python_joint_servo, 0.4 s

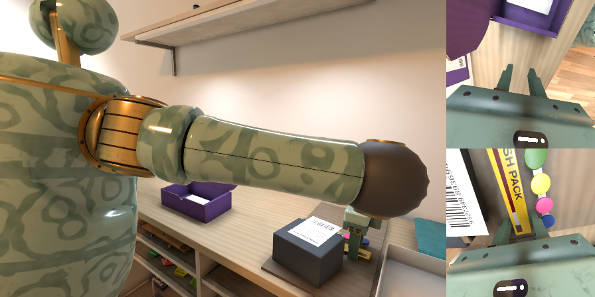R joints 84 70 -83 82 113 -92 -47, 514 -489 21, 0 1 -100, 100 -6 -1, 42. L joints 90 48 -76 111 124 -120 10, 492 213 115, 0 0 -100, -100 5 0, 32. Torso joints 213. Base. Camera -89 -533 394, 78 58 -21, 59 -80 -1
right.servo_j([1.466, 1.217, -1.454, 1.436, 1.968, -1.609, -0.815])
right.gripper.move(0.042)
left.servo_j([1.575, 0.832, -1.321, 1.942, 2.160, -2.087, 0.176])
left.gripper.move(0.032)
torso.move(0.213)
base.move(0.000, 0.000, 0.000)

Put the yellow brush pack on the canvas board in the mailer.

right.servo_j([1.463, 1.222, -1.452, 1.440, 1.964, -1.601, -0.820])
right.gripper.move(0.040)
